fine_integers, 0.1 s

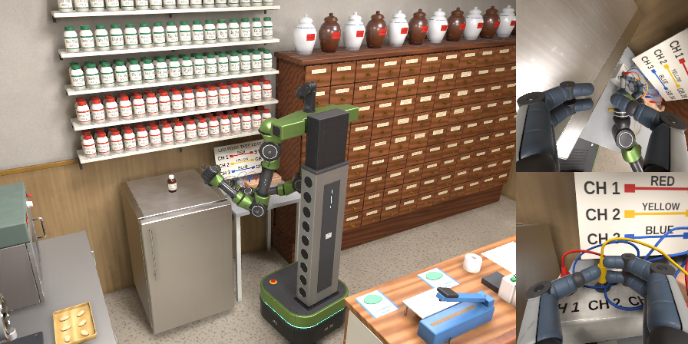R 655 136 76, 96 -27 4, -27 -96 8, 3, tips 0 -10 127, 12 10 130, -12 11 131. L 496 359 214, 65 -24 -73, 26 -83 50, 21, tips 0 20 130, 12 -18 130, -12 -18 131. Base. Camera -1659 1605 1385, 73 -54 -41, -60 -80 0
65457,13639,7606,20050,-2008,20700,300,0,-997,12660,1151,964,12975,-1151,1061,13077,49572,35934,21440,25247,5916,8625,2072,0,1959,12957,1151,-1839,13033,-1152,-1808,13061,0,0,0

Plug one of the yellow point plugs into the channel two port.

65394,13624,7226,20072,-1997,20681,0,0,168,11890,1152,-54,12403,-1151,-142,12380,49580,35944,21427,25253,5916,8623,2047,0,1978,12964,1152,-1900,13072,-1152,-1838,13076,12,5,1
